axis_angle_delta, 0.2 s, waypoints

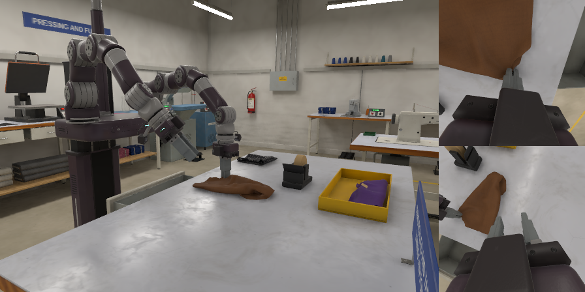R 621 -233 1004, 59 32 -74, 47 -88 -1, 40. L 586 25 874, 2 -1 -100, -97 25 -2, 2. Base. Camera 1147 -939 1195, -51 84 -19, 85 52 0

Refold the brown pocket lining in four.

right position: 0.0 0.0 0.0
left position: 0.0 0.0 -0.3; rotation: 0.78 0.33 0.52 0.2; gripper: 0.0
base: 0.0 0.0 0.0
